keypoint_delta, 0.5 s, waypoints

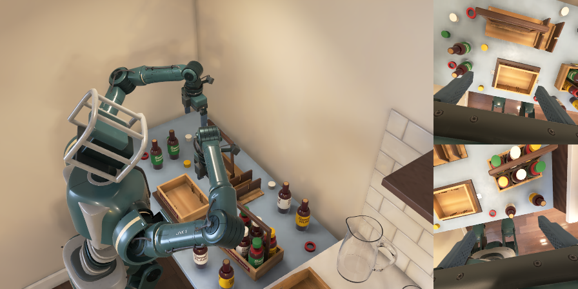R -40 1081 1027, 0 100 0, 55 0 -84, 110. L -101 1100 1405, 0 100 0, 55 0 -84, 110. Base. Camera 1440, -1 66 75, 100 2 0

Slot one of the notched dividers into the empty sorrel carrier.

R502530538530500494508499527 L485506543476499536525500462 B500499500
